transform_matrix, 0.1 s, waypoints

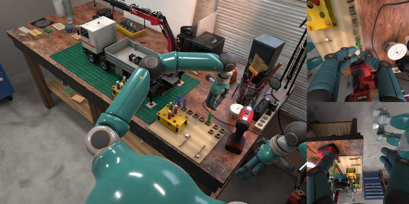R 360 -191 989, 4 33 -94, -99 12 0, 110, tips 0 -64 146, 12 63 147, -12 63 147. L 585 41 959, -2 4 -100, 93 -37 -4, 4, tips 0 12 145, 12 -12 147, -12 -6 146. Base. Camera -227 -184 1735, 60 41 -69, 57 -82 0
right matrix: -0.116 -0.992 0.042 0.360 -0.936 0.124 0.330 -0.191 -0.333 -0.001 -0.943 0.989; gripper: 0.110; thumb: 0.000 -0.064 0.146; index: 0.012 0.063 0.147; middle: -0.012 0.063 0.147
left matrix: 0.367 0.930 -0.024 0.585 0.930 -0.366 0.036 0.041 0.025 -0.035 -0.999 0.959; gripper: 0.004; thumb: 0.000 0.012 0.145; index: 0.012 -0.012 0.147; middle: -0.012 -0.006 0.146
base: 0.000 0.000 0.000

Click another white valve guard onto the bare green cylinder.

right matrix: -0.116 -0.992 0.042 0.361 -0.936 0.124 0.330 -0.191 -0.333 -0.001 -0.943 0.989; gripper: 0.109
left matrix: 0.370 0.929 -0.020 0.586 0.929 -0.369 0.035 0.040 0.025 -0.032 -0.999 0.955; gripper: 0.000; thumb: 0.000 0.009 0.144; index: 0.012 -0.008 0.146; middle: -0.012 -0.007 0.146
base: 0.000 0.000 -0.001
